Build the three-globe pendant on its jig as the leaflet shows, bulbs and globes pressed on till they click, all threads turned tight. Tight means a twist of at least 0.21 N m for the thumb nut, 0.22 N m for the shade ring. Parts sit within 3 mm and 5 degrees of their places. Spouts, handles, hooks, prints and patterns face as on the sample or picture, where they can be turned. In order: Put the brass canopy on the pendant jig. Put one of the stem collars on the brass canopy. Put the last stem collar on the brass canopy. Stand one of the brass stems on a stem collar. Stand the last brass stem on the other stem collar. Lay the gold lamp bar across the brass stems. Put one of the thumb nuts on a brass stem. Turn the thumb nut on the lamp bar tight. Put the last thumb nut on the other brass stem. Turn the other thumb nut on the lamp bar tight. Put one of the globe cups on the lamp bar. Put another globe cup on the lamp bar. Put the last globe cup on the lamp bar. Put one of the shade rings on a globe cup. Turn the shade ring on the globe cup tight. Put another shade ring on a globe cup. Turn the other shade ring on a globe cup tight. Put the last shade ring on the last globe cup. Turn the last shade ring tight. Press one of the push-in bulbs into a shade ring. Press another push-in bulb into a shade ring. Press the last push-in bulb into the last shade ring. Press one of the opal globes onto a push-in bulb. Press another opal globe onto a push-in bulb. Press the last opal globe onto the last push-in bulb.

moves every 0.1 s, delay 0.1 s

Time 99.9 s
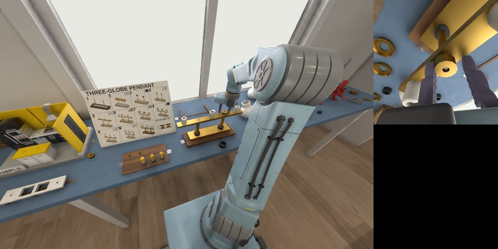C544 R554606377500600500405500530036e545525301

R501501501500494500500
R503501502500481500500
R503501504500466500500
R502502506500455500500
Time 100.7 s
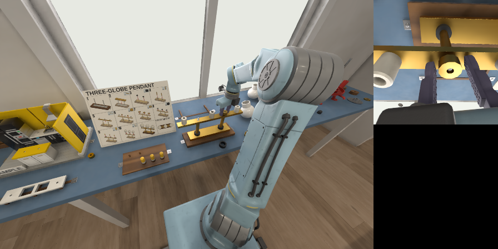C544 R553607381499600500428500431036e551527305

R493500504500446500500
R493500503500445500500
R492500501500444500500
R492500499500445500500e509502499
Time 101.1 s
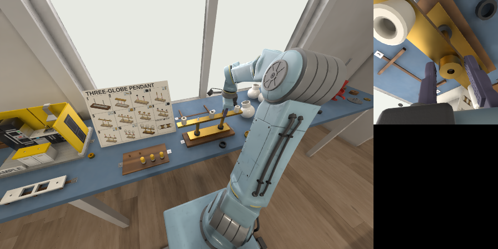C544 R550607382500600500501500400036e554528305

R492500498500444500500e510502499
R493500497500444500500e509501498
R493500495500445500500e508501496
R495500493500446500500e508501495
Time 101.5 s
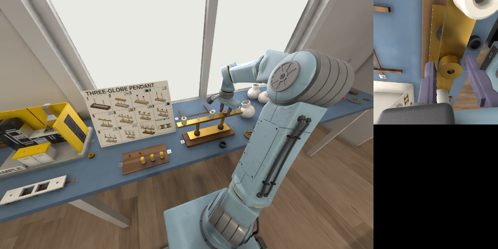C544 R547607381500600500575500434036e558529305

R497500493500447500500e509500494
R498500492500447500500e510500494
R499500492500446500500e511501494
R501500492501446500500e513502494
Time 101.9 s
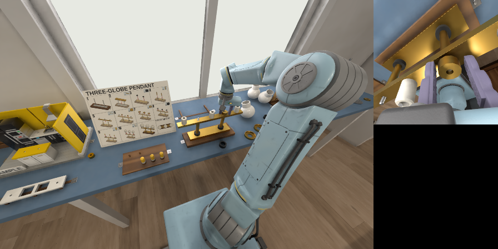C544 R546607378500600499600500509036e562529302

R503500493501446500500e515503494
R504500493500446500500e516504495
R505500494500447500500e517505496
R507501495500447500500e520507497
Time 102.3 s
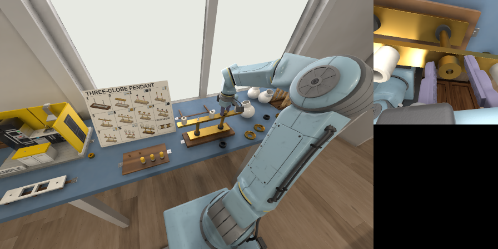C544 R548607375500600500562500578036e569531300

R508500497500446500500e522509499
R508500498500446500500e522510500
R508500500500447500500e522511501
R507500501500449500500e521513503
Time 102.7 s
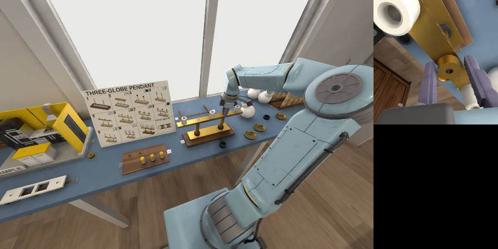C544 R551607374500600500487500599036e578535300

R507500503500449500500e520513505
R507500504500448500500e519513506
R506501506500449500500e517513507
R503501506500455500500e513512508
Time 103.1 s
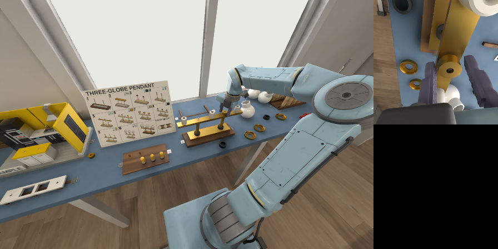C544 R554607375500600499422500562036e586541302

R500500505500463500500e509510507
R499500504500477500500
R499500502500491500472
hold
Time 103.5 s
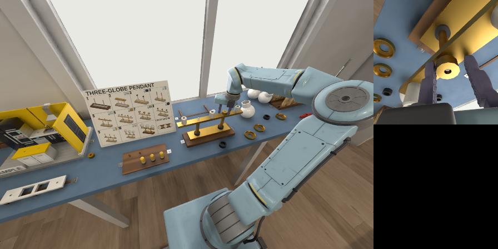C544 R554607377500600499404500529034e589544305

R499500500
R500500500500501500500
R500500500
hold
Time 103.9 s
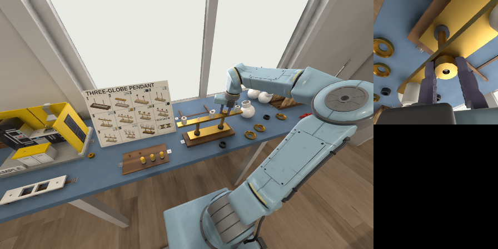C544 R553607377500600499404500529025e589544305

hold
hold
R500500498500515500500
R499500497500531500500
R498500496500542500500
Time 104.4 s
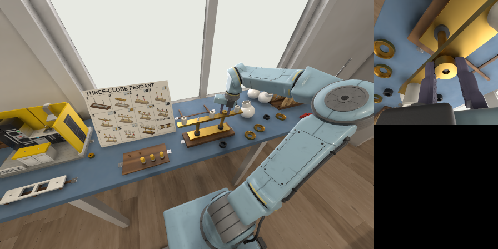C544 R553607377500600500410500544025e587542304

R497500496500548500500e488489494
R496500497500551500500e487489495
R495500497500552500500e483488495
R494500498500552500500e481488495
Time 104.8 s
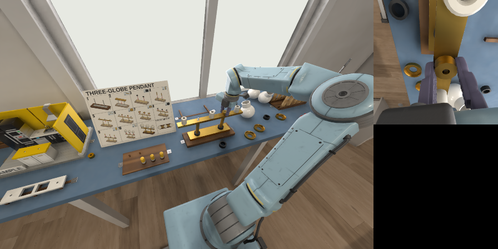C544 R552607375500600500461500592025e581537301

R494500500500553500500e480488497
R494500501500554500500e479489498
R494500502500553500500e479490499
R494500503500553500500e479492501
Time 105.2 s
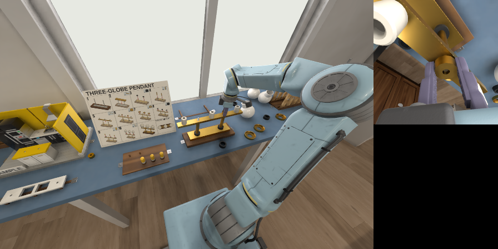C544 R549607375500600500539500592025e572532301

R495500504500554500500e481493502
R496500505500554500500e482494503
R497500506500554500500e484496504
R498500507500554500500e486497504
